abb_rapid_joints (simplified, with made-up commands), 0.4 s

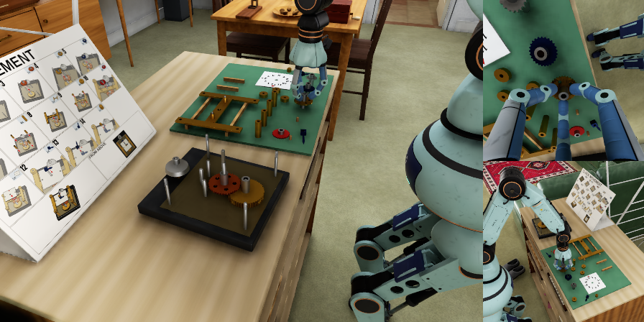R joints 16 17 126 4 29 -145, 353 -109 51, 0 0 -100, -59 81 0, 23, tips 0 -20 147, 17 10 146, -17 10 146. Torso joints 268. Base. Camera 240 786 500, 25 -75 -61, -95 -31 -1
MoveAbsJ [16.2,17.2,125.6,4.2,29.2,-145.5], v10, fine, tool0;
g_MoveTo 23.4;
Set_thumb [0.0,-19.8,146.5];
Set_index [17.0,9.9,146.4];
Set_middle [-17.1,9.8,146.3];
Set_torso [268.1];
Set_base [0.0,0.0,0.0];

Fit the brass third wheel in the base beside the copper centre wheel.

g_MoveTo 13.5;
Set_thumb [0.0,-13.9,146.6];
Set_index [13.0,7.9,146.4];
Set_middle [-13.1,7.8,146.3];
Set_base [0.1,0.0,0.0];
